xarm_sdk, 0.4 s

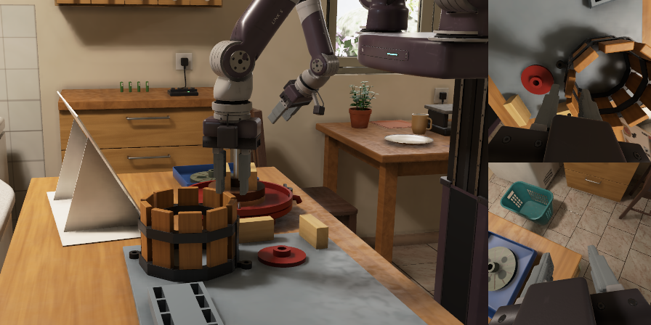R 248 -457 163, 40 -56 -73, -82 -58 0, 54. L 550 284 162, 0 1 -100, 91 -42 -1, 32. Base. Camera 782 1371 465, -22 -95 -23, -97 23 1
right.set_servo_cartesian([247.9, -457.0, 163.0, 179.7, -43.5, -54.4])
right.set_gripper_position(492)
left.set_servo_cartesian([550.1, 283.6, 161.9, -179.6, -0.2, 65.1])
left.set_gripper_position(291)
base.move(0.0, 0.0, 0.0)

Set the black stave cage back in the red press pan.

right.set_servo_cartesian([247.9, -456.9, 163.0, 179.6, -43.5, -54.4])
left.set_servo_cartesian([550.1, 284.6, 114.6, -179.9, -0.1, 65.1])
base.move(0.0, 0.1, 0.0)
